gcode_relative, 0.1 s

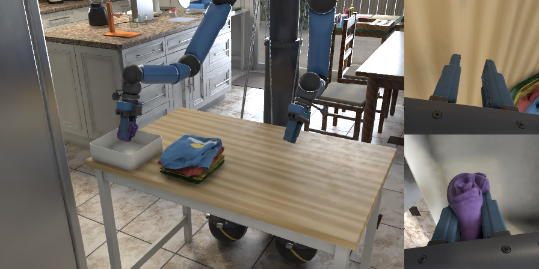R 715 -325 870, 30 -1 -95, -95 6 -30, 26. L 450 221 841, 51 -14 -85, 82 -22 53, 30. Base. Camera 1838 612 1505, -80 -44 -41, -47 88 -3

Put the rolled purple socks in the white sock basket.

T1 G91 G1 X3.4 Y0.8 Z-5.5 A-0.6 B0.5 C0.0 S25.2
